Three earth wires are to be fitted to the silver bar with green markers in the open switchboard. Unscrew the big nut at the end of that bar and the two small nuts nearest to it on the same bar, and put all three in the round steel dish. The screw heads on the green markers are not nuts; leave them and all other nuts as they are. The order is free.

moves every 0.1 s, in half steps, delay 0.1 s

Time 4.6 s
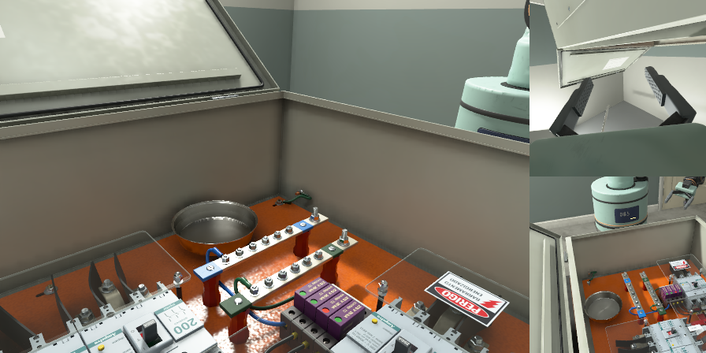C522 R596521360403521511492514401080e661419383

hold
R496494501497500497500
R488488502495502491500
R474478505490504484500
R460472508487508475500
R451470511482510468500
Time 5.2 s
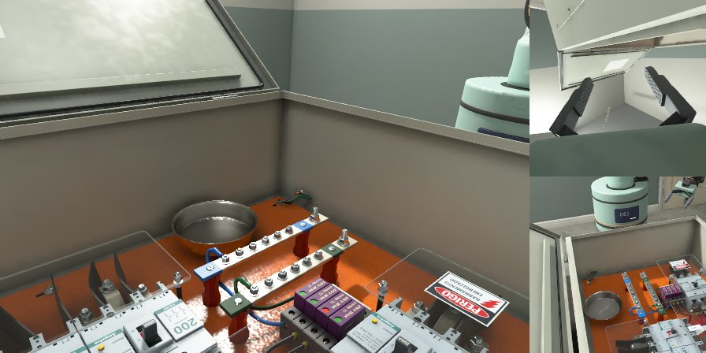C522 R594520361404526512491512401080e657414388

R445472513481512460497
R441478515483514457500
R441482513485516457494
R439488513485516457500
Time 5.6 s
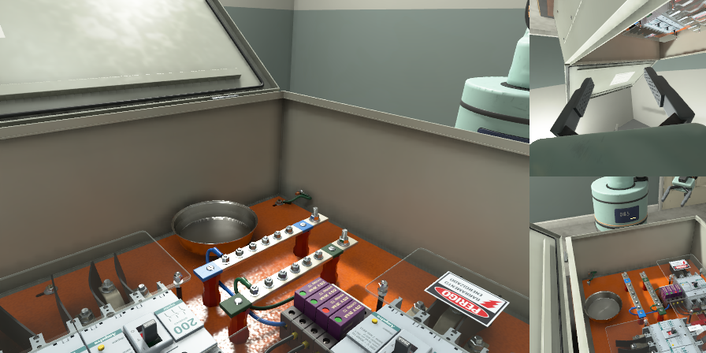C522 R586516363413547515486505401073e649404400

R438490511485518457491
R433494513485518457500
R426500514485520457486
R416508515484522461500
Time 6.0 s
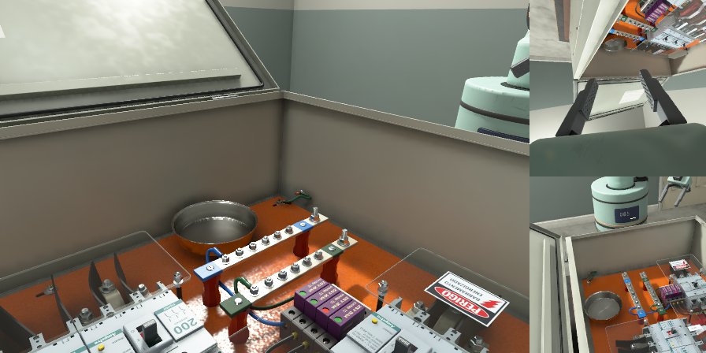C522 R576514365428567518477501403058e640400409

R402516518483524464485
R394528519480526469500
R388538519477528470491
R393550517475526471500
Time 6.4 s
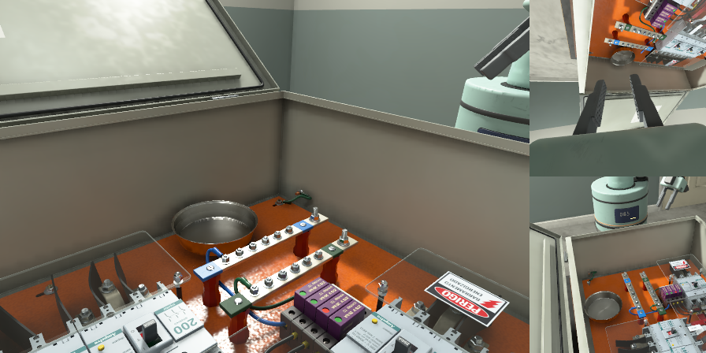C522 R561517367445581520464498407030e628402411

R407556512474524469496
R421562511475522466500
R435566508476522464500
R443572508476522462500
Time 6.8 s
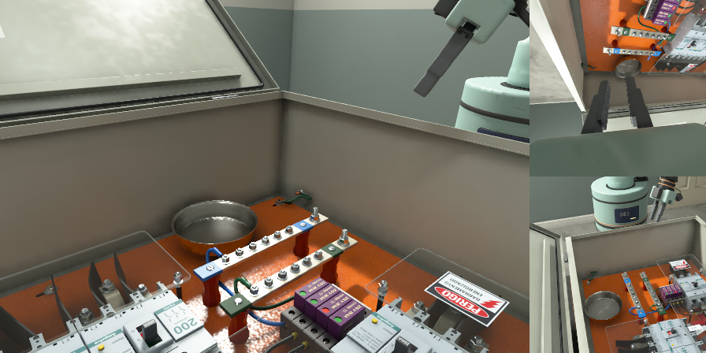C522 R546526369462591515451494413022e612408413

R451578505478520461500
R455588504478522461500
R459600504480522462500
R463608503483522466500
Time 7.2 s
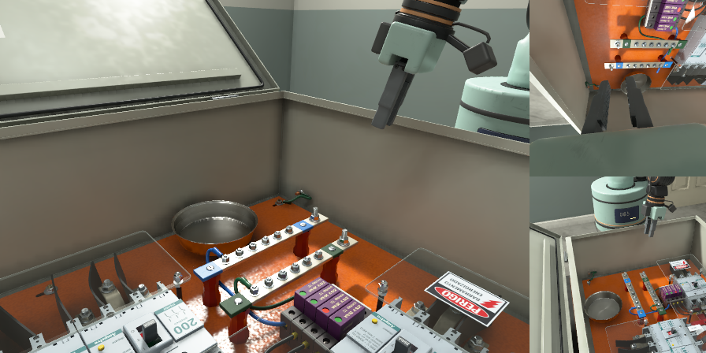C522 R538539370484598507440495420022e594419418

R469610503486518473500
R479604501491514482500
R485594501494508489500
R491582503
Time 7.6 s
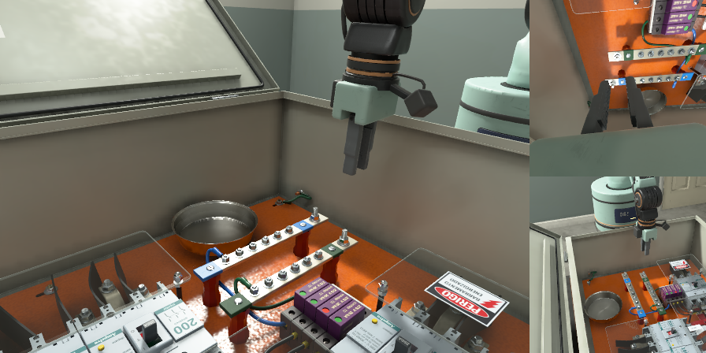C522 R533556370499600501432500427022e582433419

R494568502
R499552503
R498536501
R500520500
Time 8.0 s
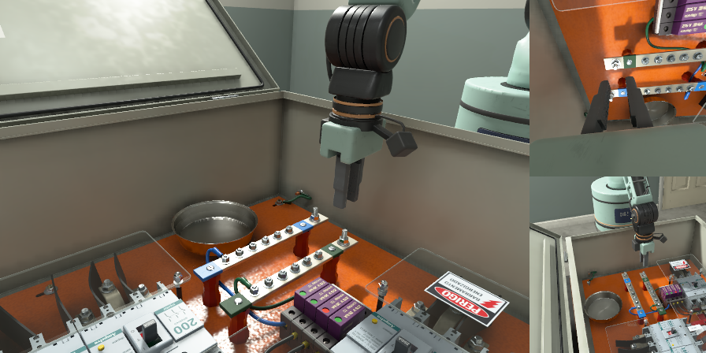C522 R532567371500600500431500427022e578439418

R500510500
hold
hold
hold
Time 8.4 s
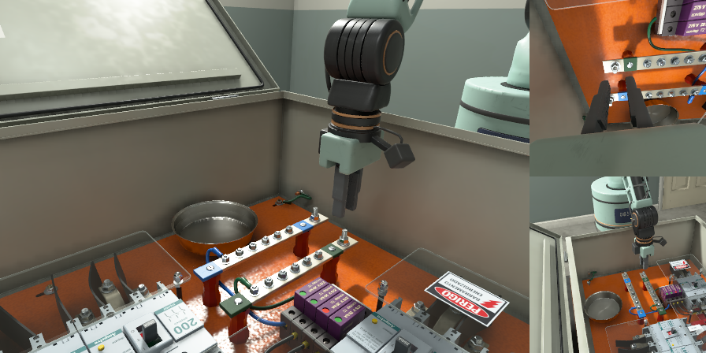C522 R532569370500600500431500427022e578440417

R500500500500500500497
R503504501500498500497
R504512501500496500497
R506522500500496500497
R506530500500496500500
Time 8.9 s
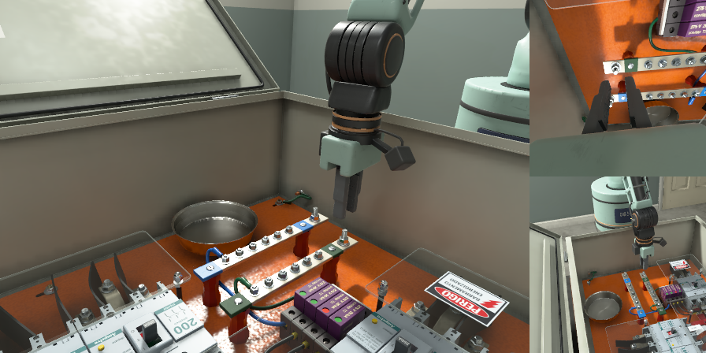C522 R533570371500600500432500426019e577441417

R504536501500496500500
R503538501500496500500
R502538499
R502536499
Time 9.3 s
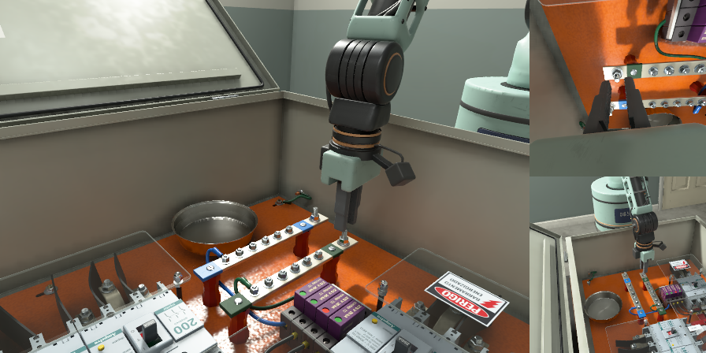C522 R533576371500600500434500425019e576445416

R502530499
R503526501
R500518500
R500512500
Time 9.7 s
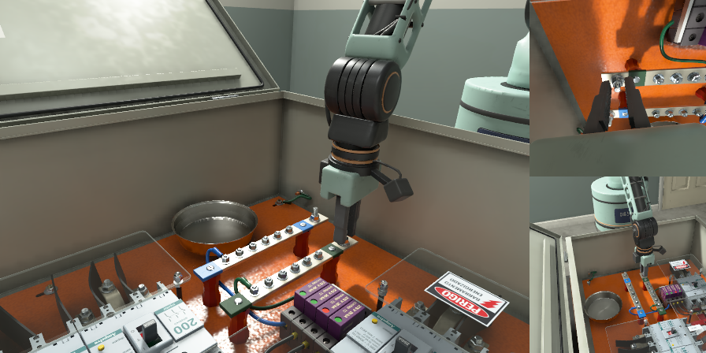C522 R533580370500600500434500425019e575447415

hold
hold
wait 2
R501500502500500500482
hold
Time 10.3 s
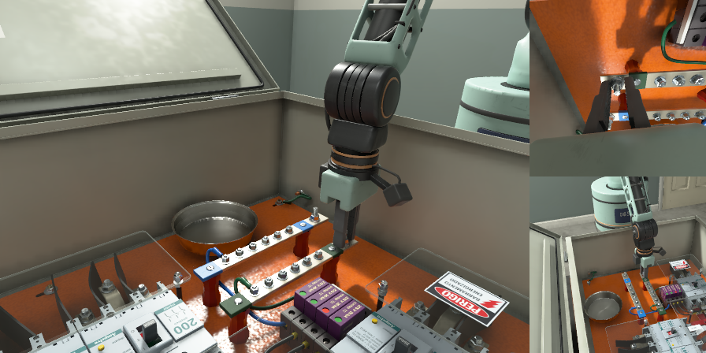C522 R533582370500600500434500425019e575449414

R501498502
hold
hold
hold
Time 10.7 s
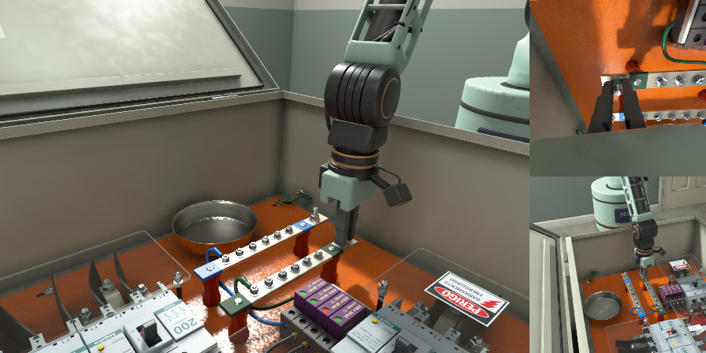C522 R533582371500600500434500425012e575449414

R500496500500492500500
R500496500500476500500
R500496500500452500500
R500496500500424500500
R500496500500404500500
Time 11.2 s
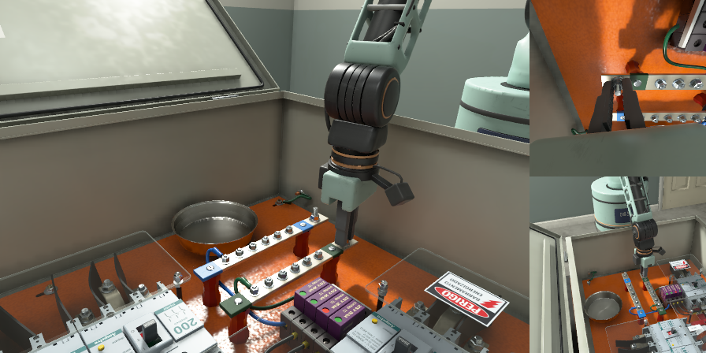C522 R533582371500600500445500416012e573449416

R500496500500392500500
R500496500500402500500
R500496500500426500500
R500496500498456501500
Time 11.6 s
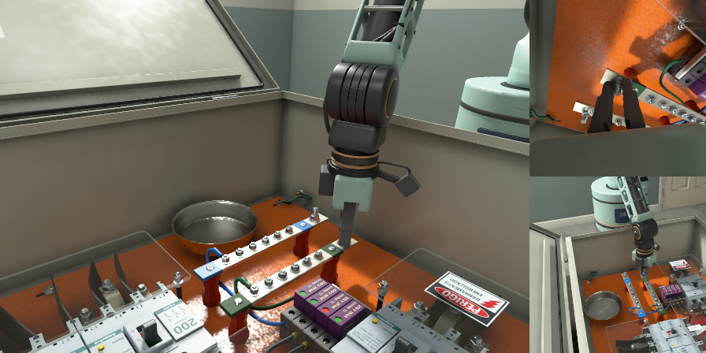C522 R534582371500600500496500400012e570451422

R500496500498478501500
hold
hold
hold
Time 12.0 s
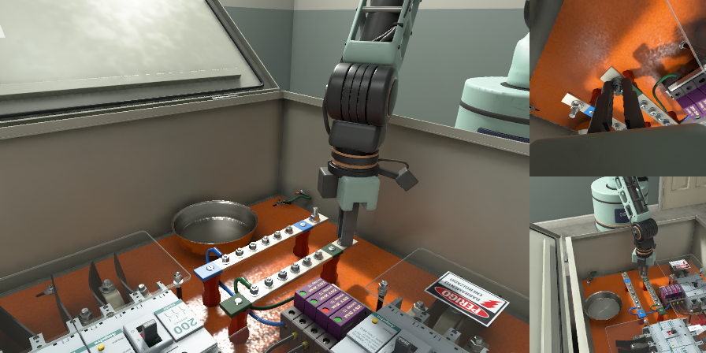C522 R533582371500600500510500401012e570451423

hold
hold
hold
R500494500
hold
hold
R500494500500500500510
R500494500500500500507
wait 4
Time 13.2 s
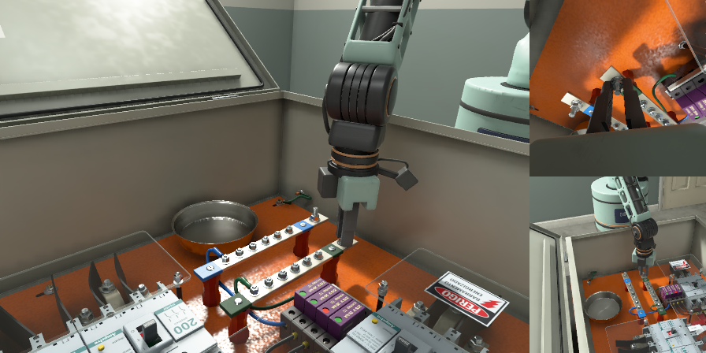C522 R533581370500600500510500401019e570451423

hold
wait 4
R500502500
hold
hold
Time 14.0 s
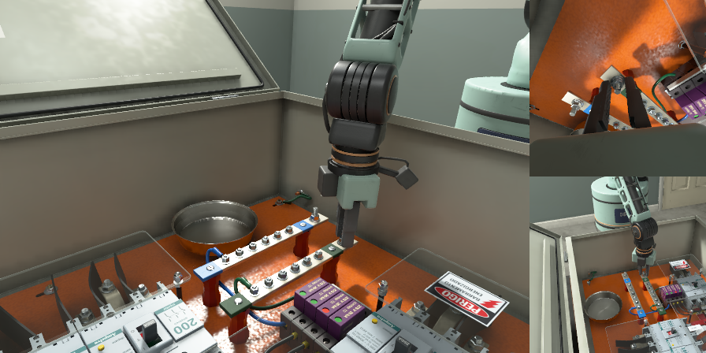C522 R533581371500600500510500401019e570451423

hold
hold
R501500502500546500500
R501500502500592500500
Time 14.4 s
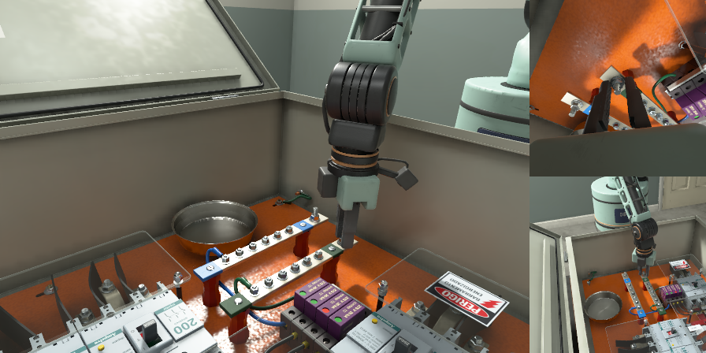C522 R533582371500600500507500400019e570451423

R502498499500630500500
R501498497500646500500
R500498500502650499500
R500498500502652499500
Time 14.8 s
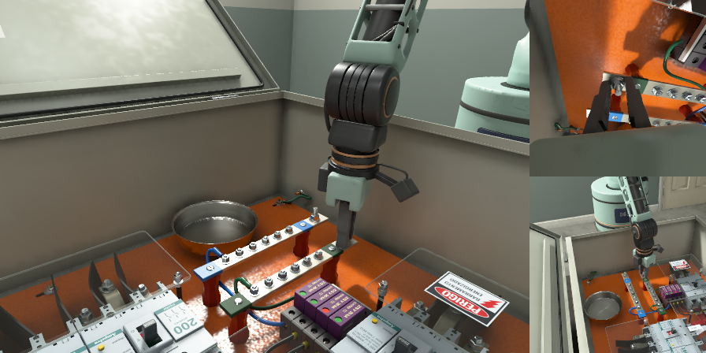C522 R534582371500600500439500421019e574449416

R500498500500652500500e537490442
R500498500501652502500
R500498500501652502500
R500498500500652500500
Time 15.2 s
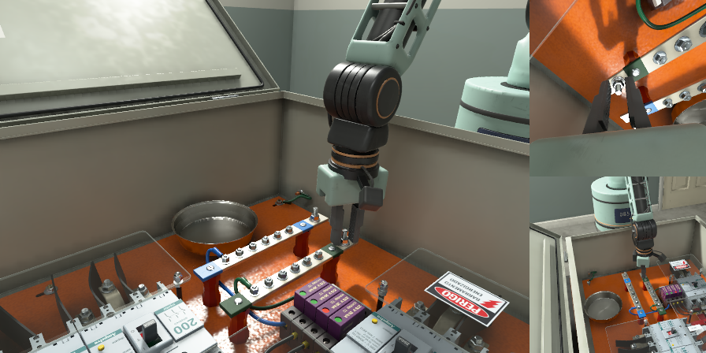C522 R534582371500600500400500492019e580447407

R500498500500652500500
R500498500500652500500
R500498500500650500500
R500500500500652500500
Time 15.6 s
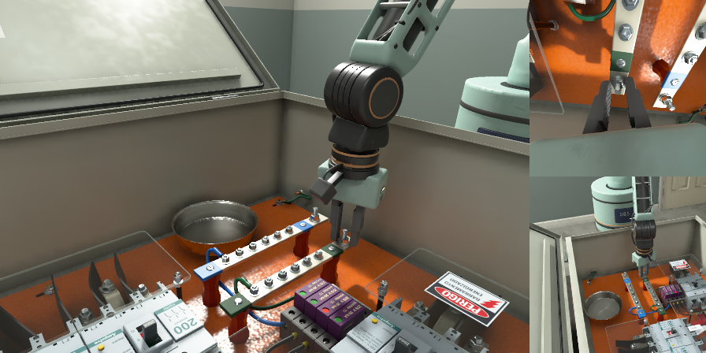C522 R534581371500600500426500567019e585447400

R500500500500652500500
R500500500500652500500
R500498500500652500500
R500498500500652500500
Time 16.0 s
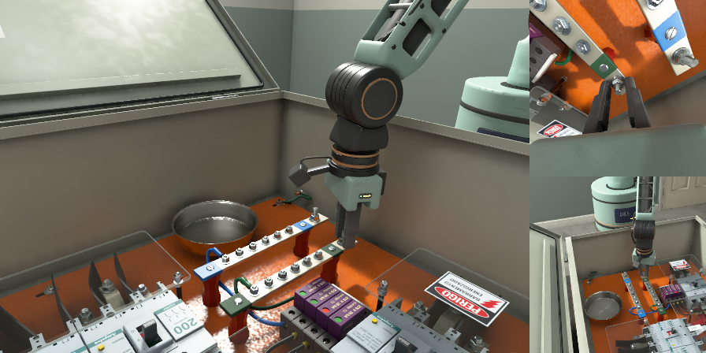C522 R534582371500600500499500600019e590449392

R500498500500652500500
R500500500500644500500
R500500500500612500500
R500500500500574500490
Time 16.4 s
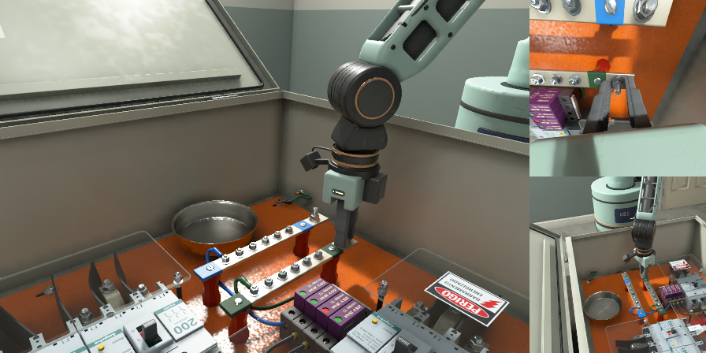C522 R533582371500600500570500572019e596452386

hold
R500498500500506500500
R501498502500458500500
R501498502500410500495
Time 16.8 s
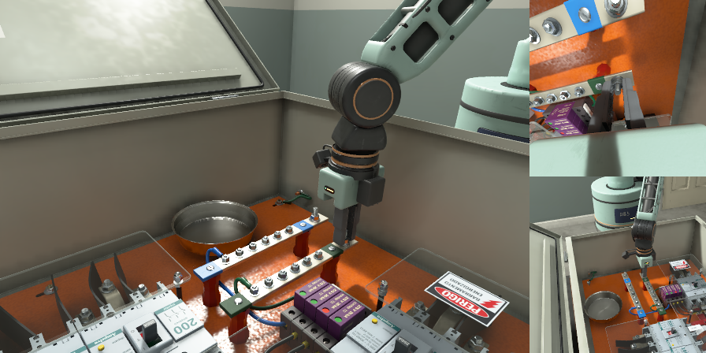C522 R533582371500600500577500564013e596452385

R501498502500372500500e475484530
R501498502500356500500
R500498500500350500504
R500498500500350500500
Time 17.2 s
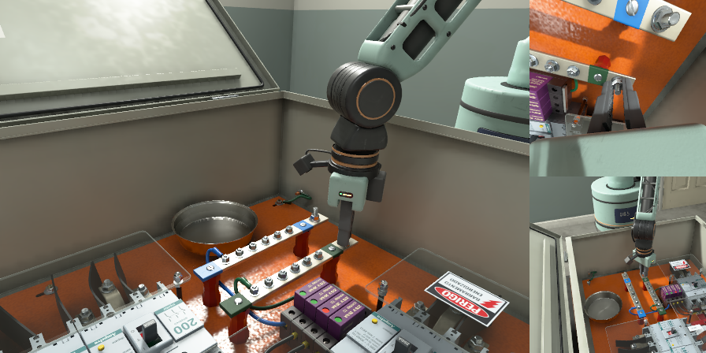C522 R533582371500600500516500599012e592450390

R500498500500348500500
R500498500500348500500
R500498500500348500500
R502498499500348500500
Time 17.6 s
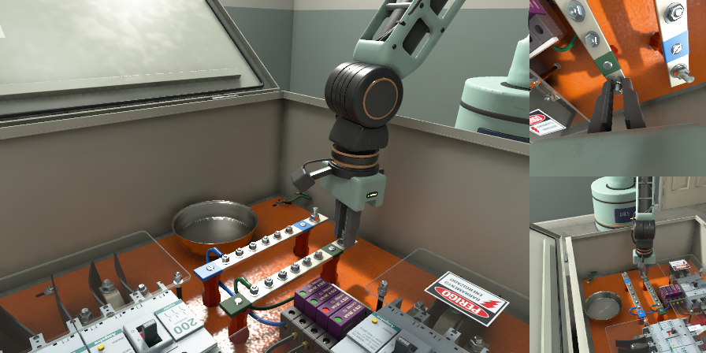C522 R533581371500600500447500585012e588448396

R502498499500348500500
R502498499500348500500
R502498499500350500500
R502498499499350498500
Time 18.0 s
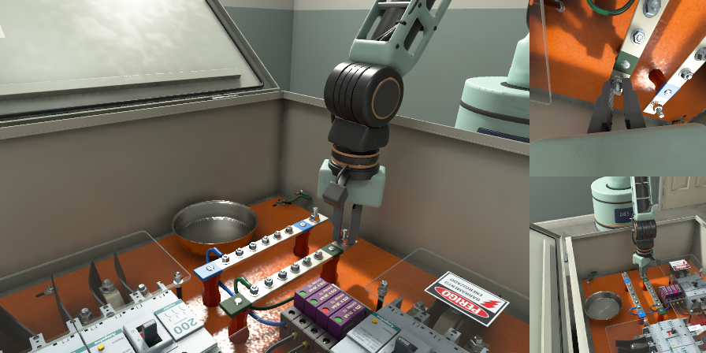C522 R533581371500600501400500509012e581447405

R502498499499350498500
R502498499499348498500
R502498499500348500500
R502498499500348500500
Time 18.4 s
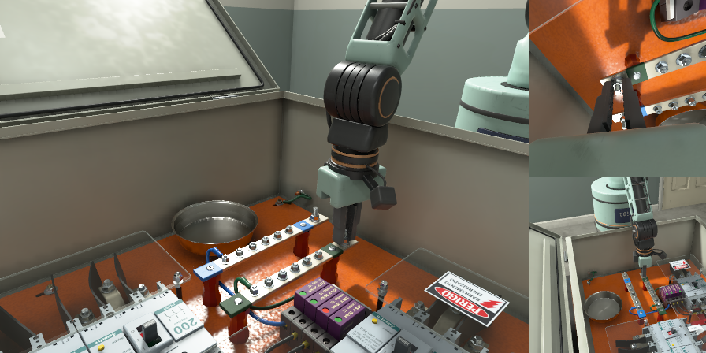C522 R533581371500600500425500433012e575448413

R502498499499348498500
R502498499499356498500
R502498499499386498500
R502498499500426500510
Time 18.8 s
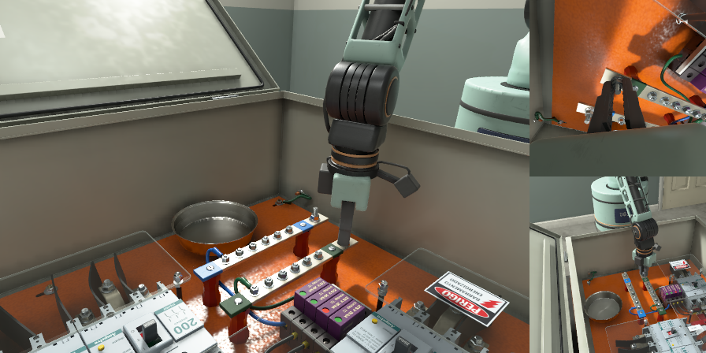C522 R533581371500600501494501400012e571450421

R502498499498462501507
hold
hold
hold
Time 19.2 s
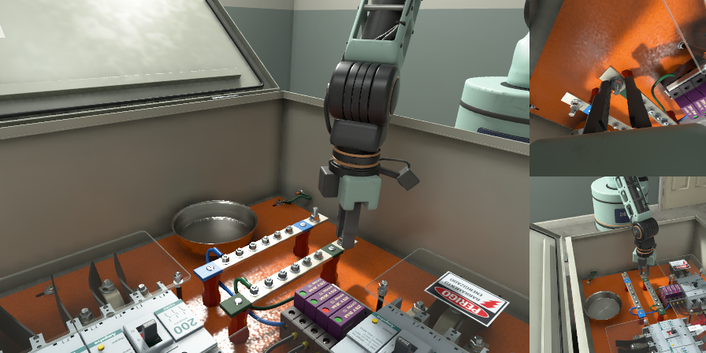C522 R534581370499600500511500401021e570451422

hold
hold
hold
hold
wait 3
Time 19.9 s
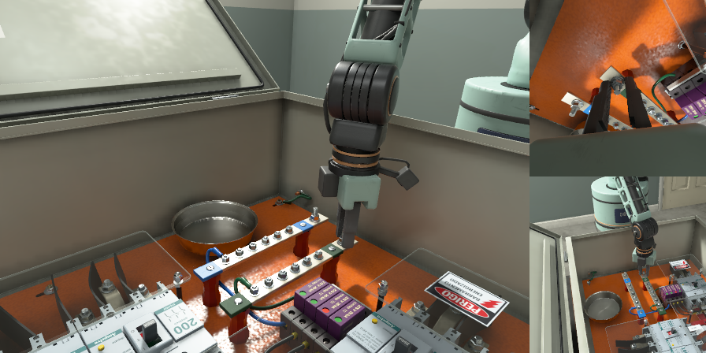C522 R533581371500600500510500401019e570451423

R499500503500544500500
R499500503500590500500
R500498500500630500500e529484451
R501498497500646500500
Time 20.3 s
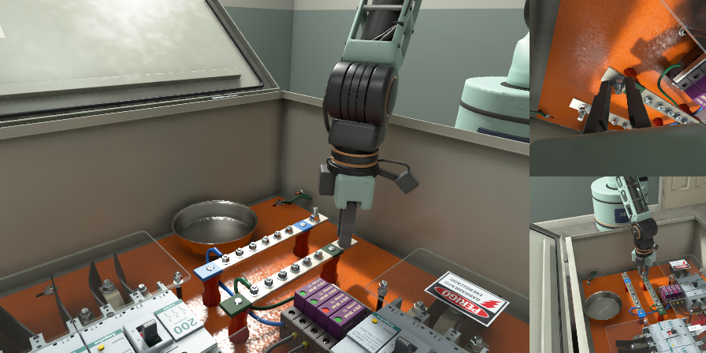C522 R533582371500600500475500403019e572450419

R500498500500650500500
R500498500500652500500
R501498504500652500500
R501498502500652500500
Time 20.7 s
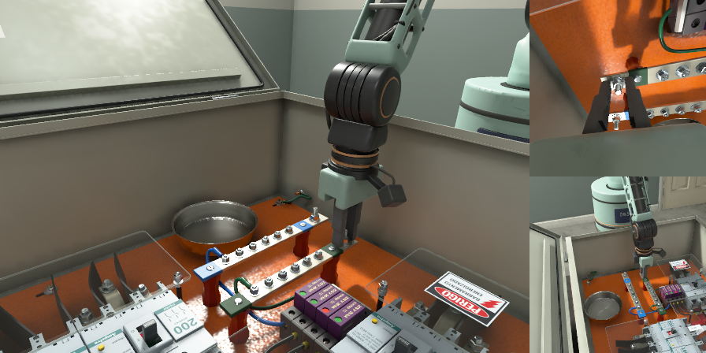C522 R534581371500600500412500452019e577447412

R499500498500652500500
R499498496500652500500
R499498496500652500500
R499498498500652500500
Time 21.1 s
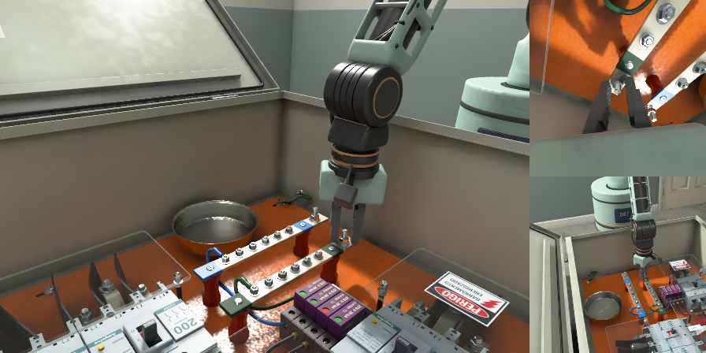C522 R533581371500600500405500532019e582447404

R500498500500652500500
R501498502500652500500
R501500502500652500500
R501500502500652500500e541514447
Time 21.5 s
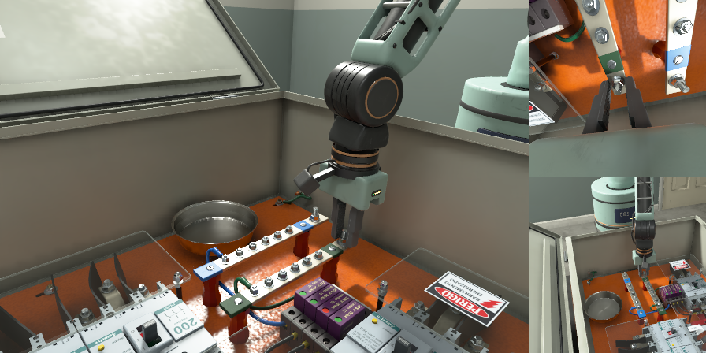C522 R533581371500600500459500591019e587448397

R501500502500652500500
R500500500500650500500
R500498500500650500500
R500498500500644500500
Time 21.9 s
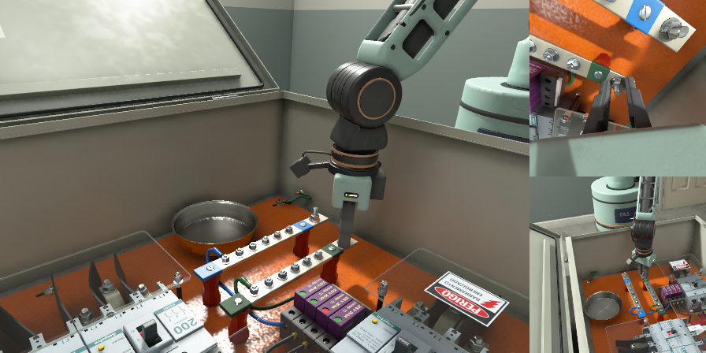C522 R533581371500600500539500592019e594451389

R500498500500614500500
R500500500500576500489
hold
R500498500500506500500
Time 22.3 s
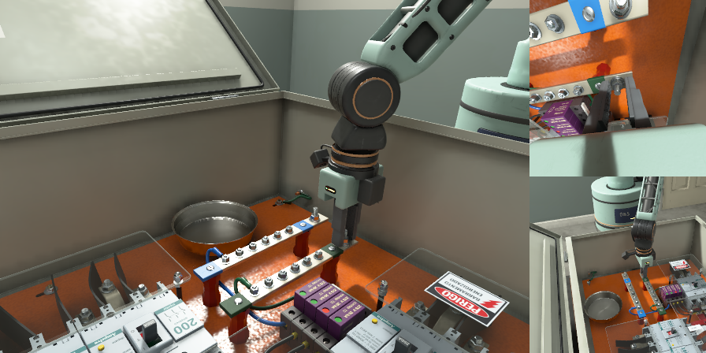C522 R533581371500600500579500561019e597453385

R501498502500456500500
R501498502500408500500
R501498502500372500500
R501498502500356500495
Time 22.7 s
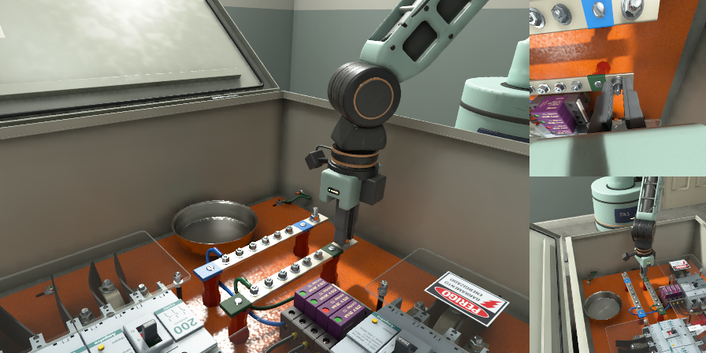C522 R533581371500600500553500584012e594451388

R501498502500350500504
R501498502500350500500
R501498502500348500500
R501498502500348500500
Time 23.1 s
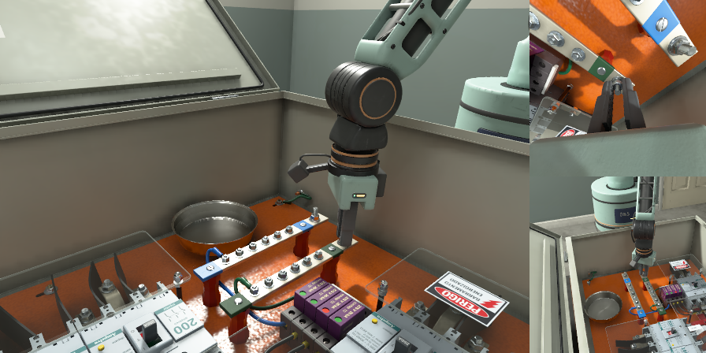C522 R533581371500600500476500597012e589448395

R501498502500348500500
R501498502500348500500e468494541
R501498502500348500500
R501498502500348500500
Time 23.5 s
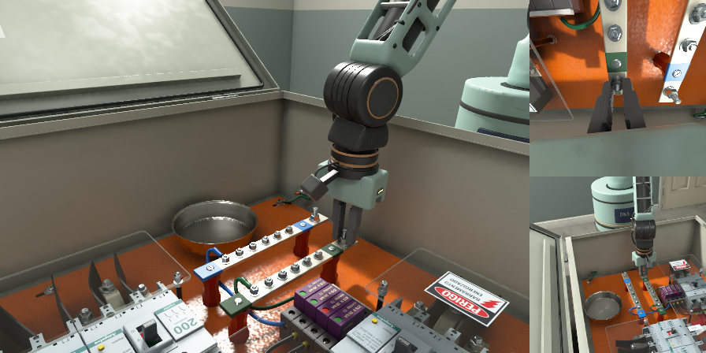C522 R533581371500600500412500548012e583447402

R501498502500348500500
R501498502500348500500
R501498502500348500500
R501498502500348500500
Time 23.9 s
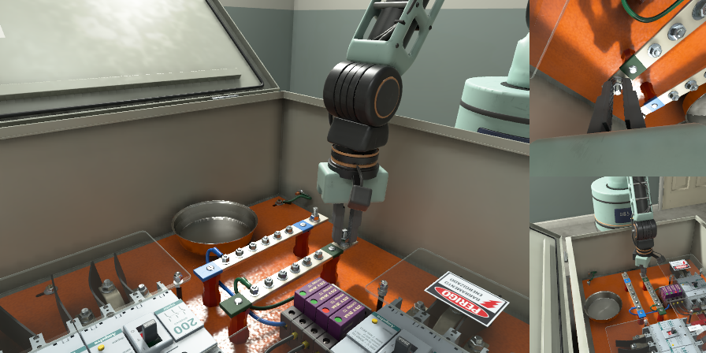C522 R533581371500600500405500469012e578447409

R501498502500350500500
R501498502500350500500
R501498502500350500500
R501498502500354500500
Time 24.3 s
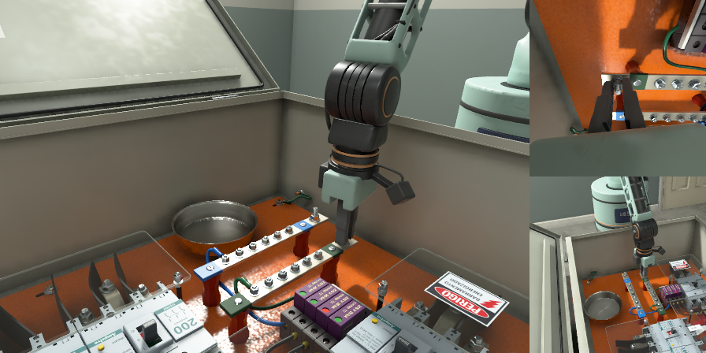C522 R533581371500600500458500409012e573449417

R501498502500386500500
R500498500500424500510
R498498501500462500507
R500498500
